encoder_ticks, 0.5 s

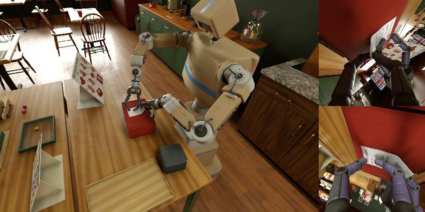R joints 91 20 -106 86 -38 -3 -30, 497 -32 100, 29 51 -81, -94 -1 -34, 16, tips 0 -19 146, 0 13 144. L joints 53 25 -73 109 -33 -42 -67, 431 -23 107, 50 -63 -59, 77 1 64, 0, tips 0 6 144, 0 -4 145. Torso joints 502. Base. Camera 589 769 825, -25 -71 -66, -95 31 2
3080,2271,840,3026,1616,2015,1706,16,0,-19,146,0,13,144,2647,2332,1223,3292,1668,1574,1291,0,0,6,144,0,-4,145,502,0,0,2048

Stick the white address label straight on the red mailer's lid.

3074,2268,835,3020,1620,2009,1700,33,0,-20,146,0,30,150,2661,2353,1229,3277,1650,1652,1270,0,0,-20,128,0,37,111,501,0,0,2048
